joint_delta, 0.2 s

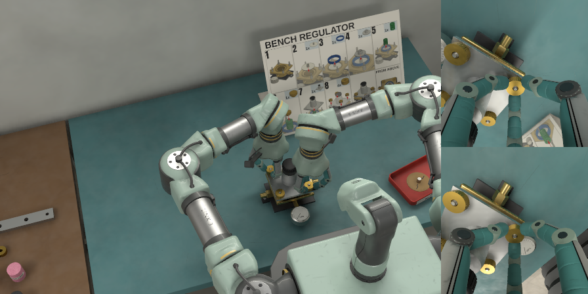R joints 100 20 -103 108 -112 93 55, 440 -42 83, 0 0 -100, -100 -7 0, 19, tips 0 -18 145, 15 8 145, -15 9 145. L joints 92 17 -93 88 -122 106 102, 521 39 84, 0 0 -100, 44 90 0, 19, tips 0 19 145, 14 -9 145, -15 -8 146. Torso joints 298. Base. Camera -473 340 1523, 61 -10 -79, -25 -96 -7

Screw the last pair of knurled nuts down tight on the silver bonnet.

R484504526500478532850485t500509496i487493493m513493493 L529498458498551456152484t500490495i486510491m516508491 T498 B500500500
